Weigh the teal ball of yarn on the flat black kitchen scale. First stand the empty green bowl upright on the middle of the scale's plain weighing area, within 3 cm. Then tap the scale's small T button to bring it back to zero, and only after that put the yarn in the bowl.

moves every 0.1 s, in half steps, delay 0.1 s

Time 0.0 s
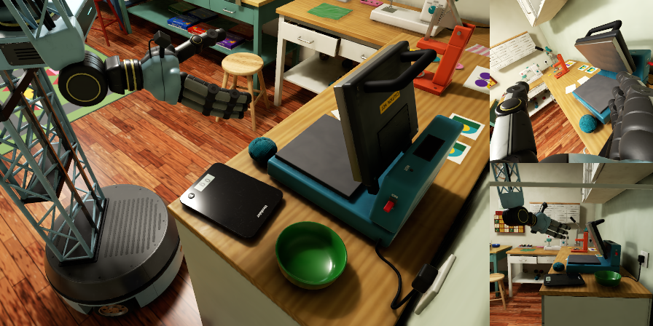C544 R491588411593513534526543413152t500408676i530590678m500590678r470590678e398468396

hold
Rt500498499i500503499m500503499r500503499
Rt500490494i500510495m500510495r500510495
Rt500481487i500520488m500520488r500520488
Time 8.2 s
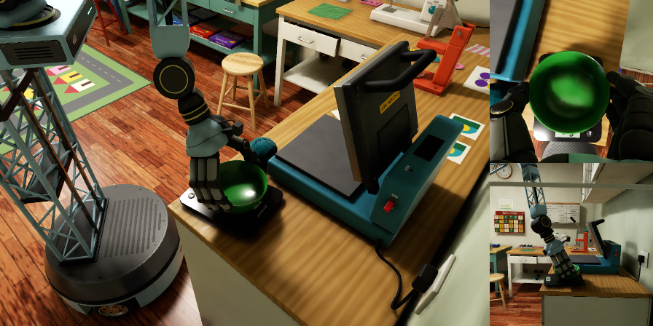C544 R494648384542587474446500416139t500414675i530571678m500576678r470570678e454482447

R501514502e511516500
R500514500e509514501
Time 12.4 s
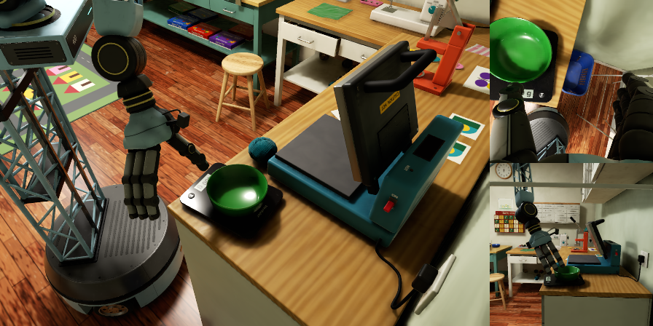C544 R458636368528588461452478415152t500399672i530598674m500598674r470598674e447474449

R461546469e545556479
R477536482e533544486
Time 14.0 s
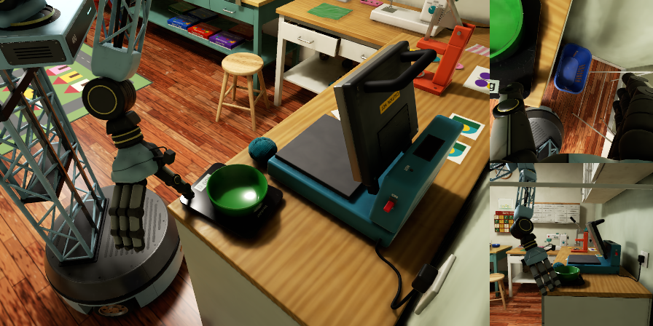C544 R452653364527588461453477415152t500399671i530598674m500598674r470598674e460492443

R501500502
R501484502
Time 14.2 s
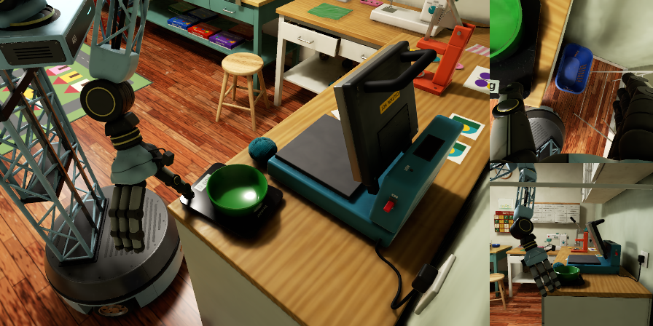C544 R452653364528588462453478415152t500399671i530598674m500598674r470598674e459491441

R499460503t500501500e485466532
R497438508e466440532
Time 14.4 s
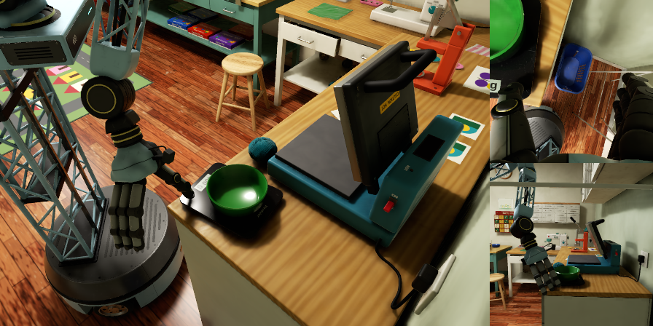C544 R452650364527588461453476415152t500400671i530598674m500598674r470598674e458489444

R497420519e447420538
R502418532e439414545
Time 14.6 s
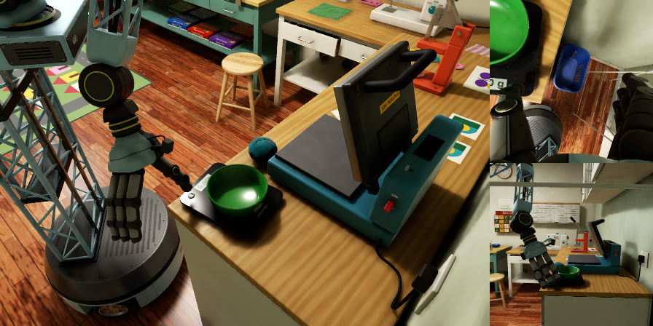C544 R452642366527588460453476415152t500400671i530598674m500598674r470598674e453481447

R517436545
R525462550
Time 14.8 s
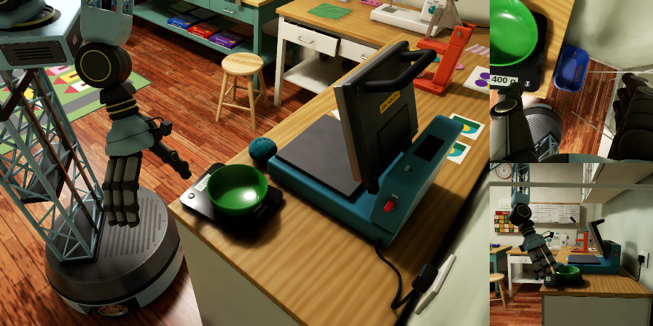C544 R453635370527588460453475415152t500400671i530598674m500598674r470598674e447473452

R527484543
R521492530
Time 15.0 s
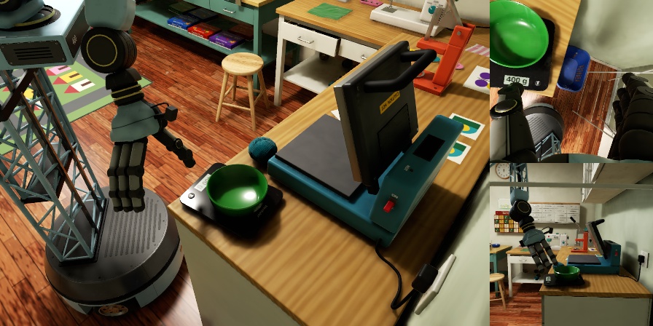C544 R456633375526588460453475415152t500400671i530598674m500598674r470598674e446471458

R511496515
hold
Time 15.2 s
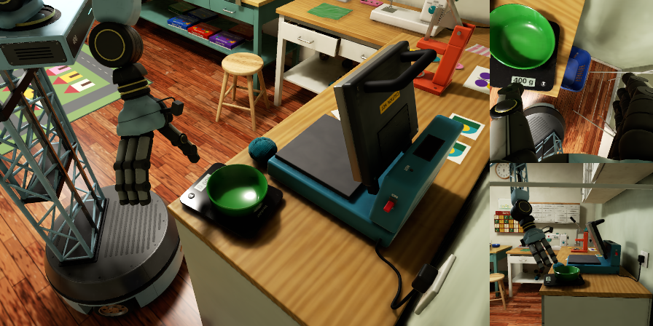C544 R457632377526588460453475415152t500400671i530598674m500598674r470598674e446470460

hold
hold
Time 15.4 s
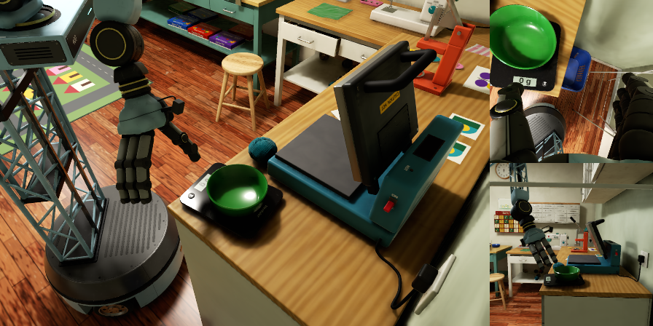C544 R457633377526588460453475415152t500400671i530598674m500598674r470598674e446470460

hold
R508500509499502498500t500498499i500498501m500499500r500498501e507504517
R519500525501504497500t500502502i500494503m500496503r500494503e511506537
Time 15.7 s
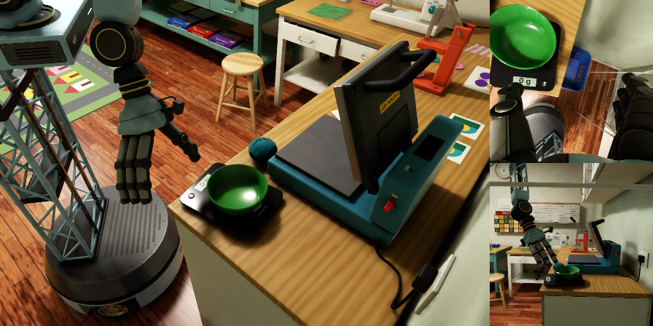C544 R457633377526588460453475415152t500400671i530598674m500598674r470598674e446470460

R535500546503506497500t500505504i500491504m500492504r500491504e512506558
R546500563503506497500t500510505i500489503m500490504r500489503e510506576
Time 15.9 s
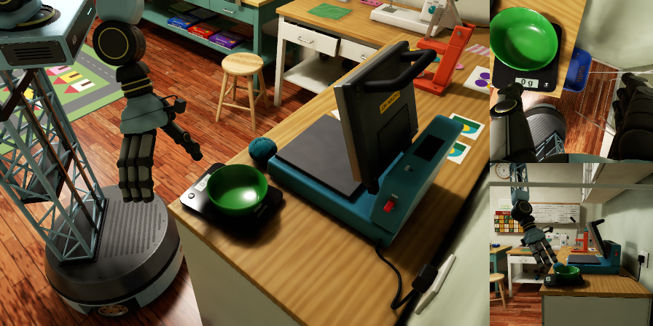C544 R459633379526588460452476416152t500399671i530597675m500597674r470596675e447471463

R559500577504508494500t500512504i500490502m500488502r500490502e504504581
R565500587504510494500t500513502i500491501m500490501r500491501e500502587
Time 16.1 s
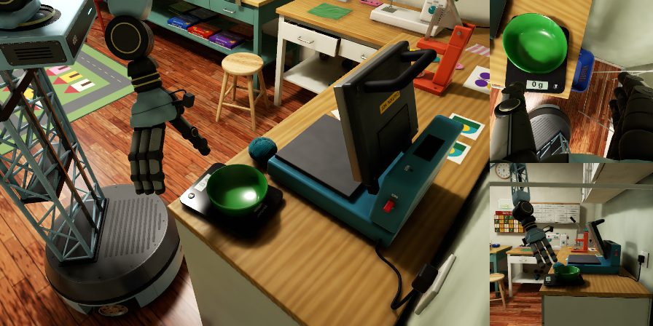C544 R465633387527588460449478417152t500406675i530588678m500589678r470587678e448471474

R567500591504512494500t500506500i500491500m500491500r500491500e499508596
R567500591504510494500t500503500i500490500m500491500r500490500e500514602
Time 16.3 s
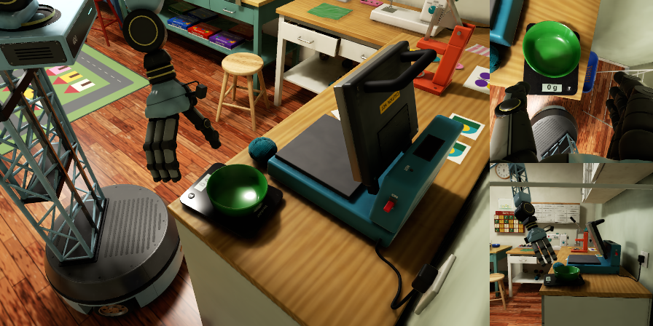C544 R472633396527588461445480419145t500414676i530582678m500582678r470582678e448472483

R569502590506510493500t500503500i500495500m500495500r500496500e496516599
R569500590506510493500t500507500i500495500m500495500r500496500e490512585
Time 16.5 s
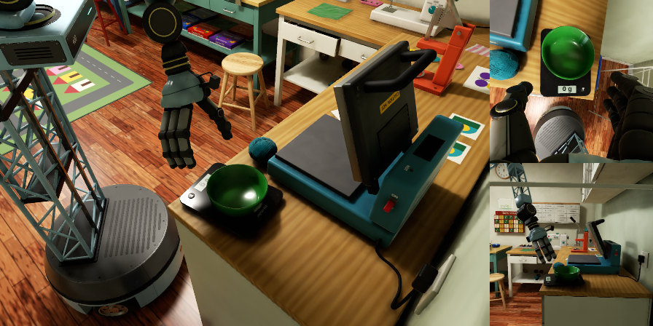C544 R478633405527588461442483421139t500414676i530576678m500577678r470575678e447473494

R568500589506510493500t500510500i500496500m500496500r500496500e487506571
R566500589504510494500t500503500i500499500m500499500r500499500
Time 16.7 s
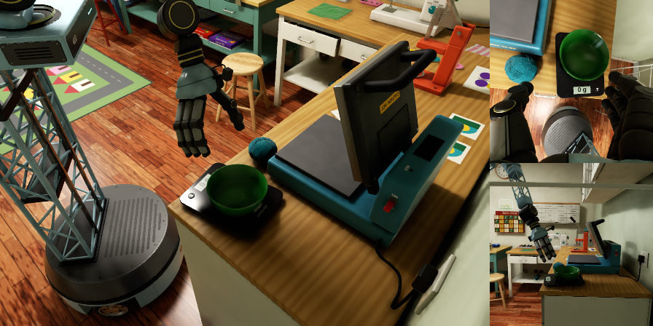C544 R486633414528588462438486423133t500419676i530574678m500575678r470575678e446474501

R567502591504510494500t500504501i500496500m500496500r500496500
R567506587506510493500t500500499i500499500m500498500r500499500
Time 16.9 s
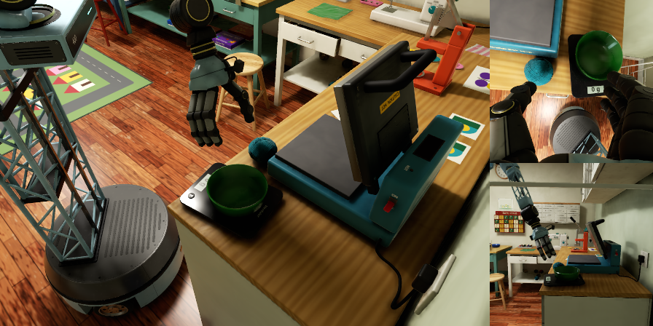C544 R492633423528588462435488425128t500422677i530573678m500573678r470573678e444474506

R562522565506508493500t500504499
R555538538505506496500t500501499i500499500m500499500e528540525
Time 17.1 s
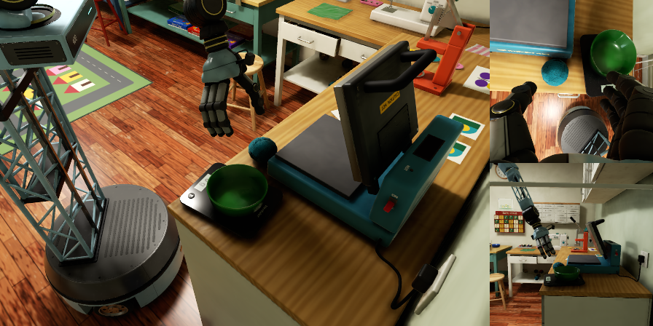C544 R499633432529588462432491427125t500423677i530571678m500571678r470571678e444475508

R538542512501504497500t500507501i500496501m500496501r500496501e533546521
R521534498t500501500i500501500m500501500r500500499e528536510
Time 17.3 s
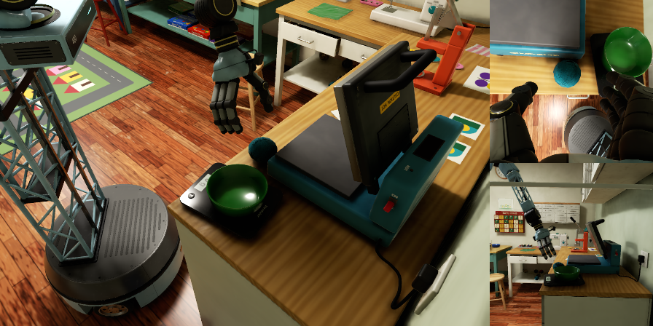C544 R505638435529588463431493428123t500424676i530571678m500571678r470572678e448480510

R506518493t500502500i500501500m500501500r500501500e517522504
Re505508502
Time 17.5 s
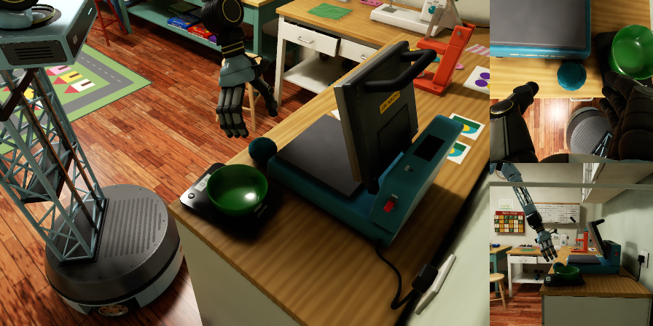C544 R506641434529588462430492429120t500426676i530570678m500570678r470570678e450483511

R500500500r500501500
hold
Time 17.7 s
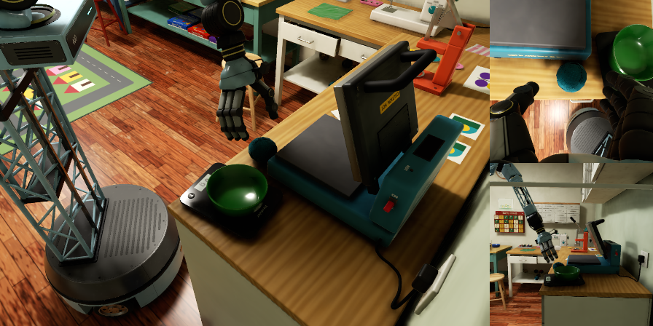C544 R506641434529588462430493429121t500427676i530571678m500571678r470572678e450483511

R499500498t500501500i500499500m500499500r500499500
R502510495t500505500i500495500m500495500r500496500
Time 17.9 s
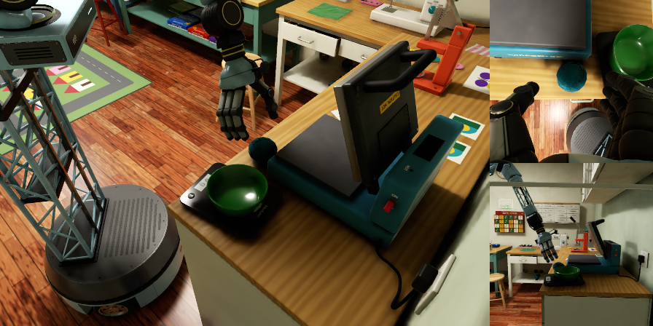C544 R506641434529588462430493429121t500427676i530571678m500571678r470571678e450483511

R505522491t500508500i500492500m500492500r500492500
R512536486t500511500i500489500m500489500r500490500
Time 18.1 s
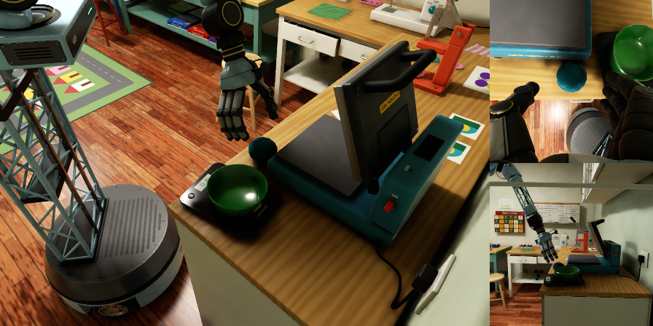C544 R506642434529588462430493429119t500428676i530570678m500570678r470571678e450483511

R515546483t500509500i500489500m500489500r500489500
R516552480t500507500i500488500m500488500r500489500
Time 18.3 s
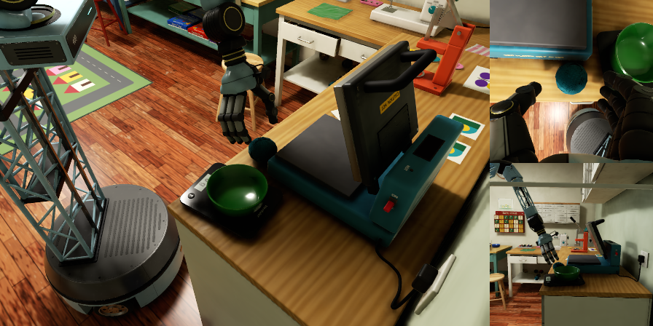C544 R508647432529588462430493429104t500435676i530562678m500562678r470563678e455490511

R513550479t500505500i500488500m500489500r500488500
R510540483t500506500i500488500m500488500r500488500
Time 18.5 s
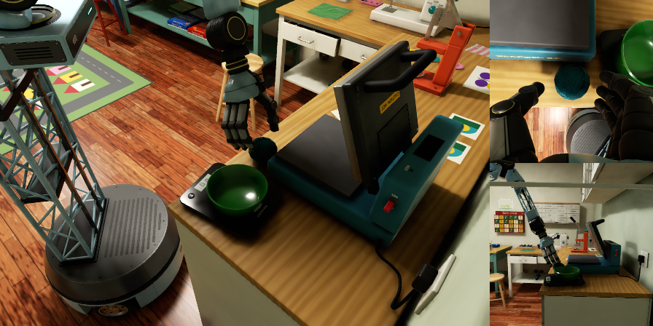C544 R509652430529588462430493429094t500438676i530555678m500555678r470557678e459495511

R508528488t500507500i500488500m500488500r500488500
R504516494t500509500i500488500m500488500r500488500
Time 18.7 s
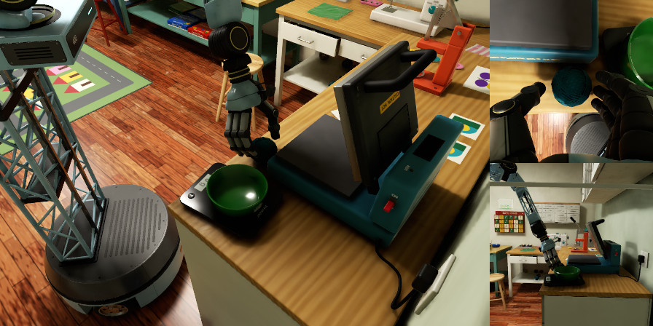C544 R510655429529588462430493429087t500440676i530550678m500550678r470551678e460497511

Rt500509500i500488500m500488500r500488500
Rt500509500i500488500m500488500r500488500
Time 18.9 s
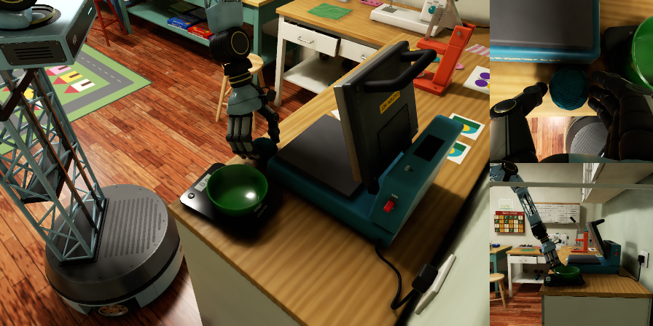C544 R511657428529588462430493429073t500445676i530541678m500542678r470543678e462500511

Rt500510500i500489500m500488500r500488500
Rt500512500i500495500m500494500r500495500
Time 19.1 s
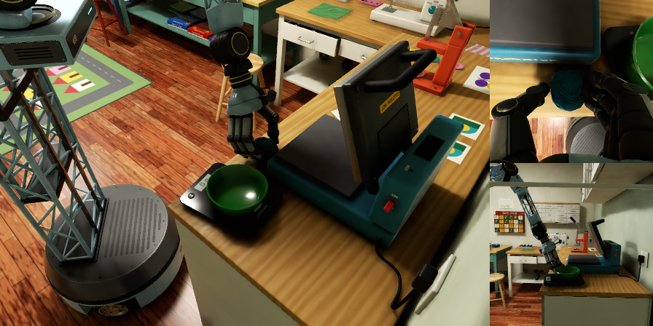C544 R511657428529588462430493429066t500449676i530536678m500538678r470537678e462500511

Rt500512500i500495500m500494500r500495500
Rt500512500m500495500r500497500
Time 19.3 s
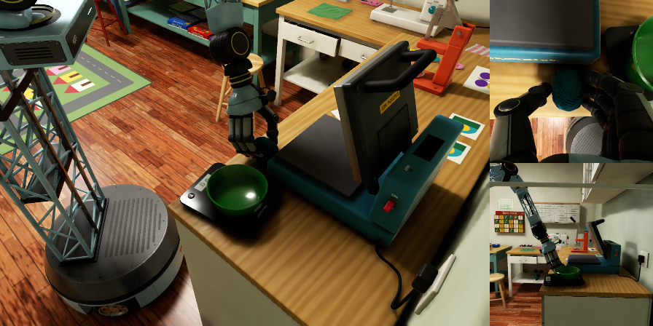C544 R511657428529588462430493429055t500455676i530531678m500534679r470532678e462500511

Rt500513499
Rt500503499m500496499
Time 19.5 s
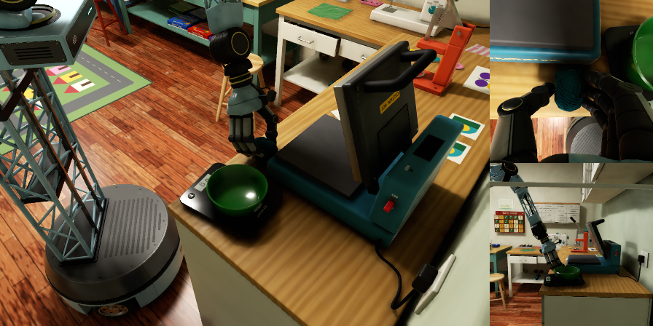C544 R511657428529588462430493429051t500459677i530529678m500533679r470530678e462500511

R500492500t500505498i500495499m500494498r500495499
R500478500501498502500t500508498i500493499m500491498r500493499
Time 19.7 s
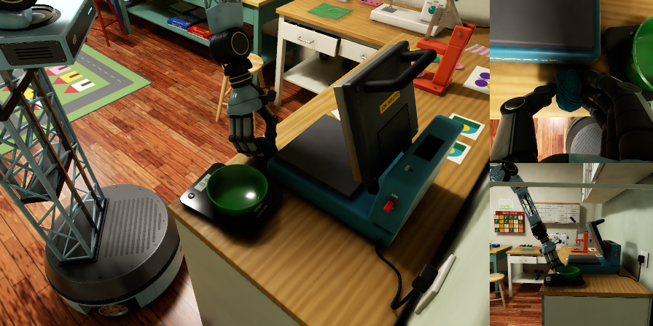C544 R511657428529588462430493429046t500462676i530529678m500532679r470529678e461499511

R500456500503496503500
R499432498503494503500
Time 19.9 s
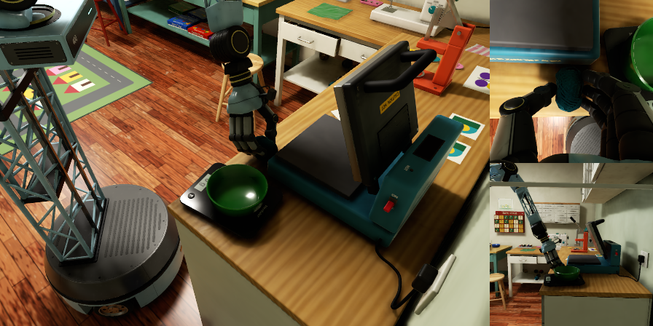C544 R511655428529588463431493428044t500463676i530526678m500530678r470527678e461498510

R498420490503494503500t500507498i500496499m500494499r500496499
R492424482504494505500t500507498i500496499m500494499
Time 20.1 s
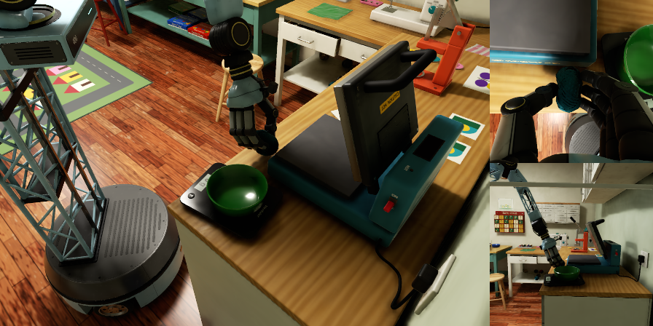C544 R511647428529589465433493426039t500465676i530523678m500528678r470524678e455485501

R493432473504492505500
R489444459504492505500
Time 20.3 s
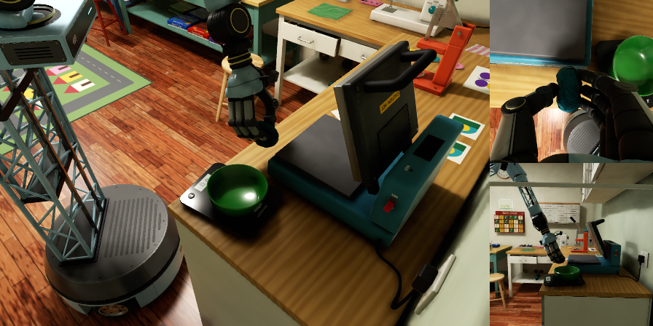C544 R510639426529590466434493425037t500467675i530522677m500527678r470523677e450476491

R484464446504492505500t500506499r500497500
R479480435504494505500r500498500
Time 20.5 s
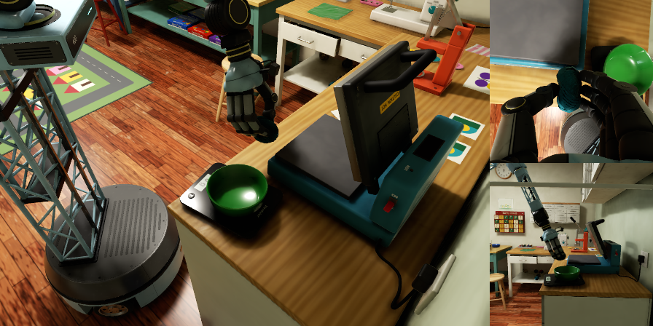C544 R509634422528590468437493423036t500467675i530521677m500526678r470523677e446470480

R479490429504494505500t500505499
R479496431503494503500t500504500
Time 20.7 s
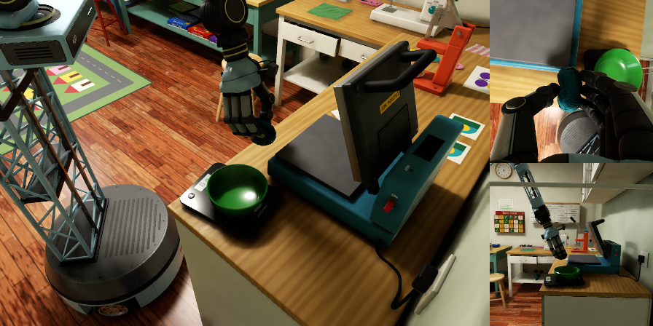C544 R507633415528591470439492421035t500467675i530521677m500526678r470522678e444468470

R477498431503494503500t500502500i500499500m500496499r500499500
R479502435503494503500t500501500e480494411
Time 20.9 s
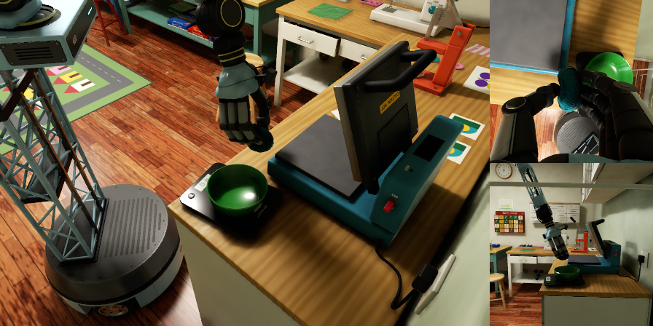C544 R504632408527592471441493420036t500467675i530521677m500526678r470522678e443467460

R479500435503496503500i500500501m500497500r500499500
R479500439503496503500t500501500r500500499
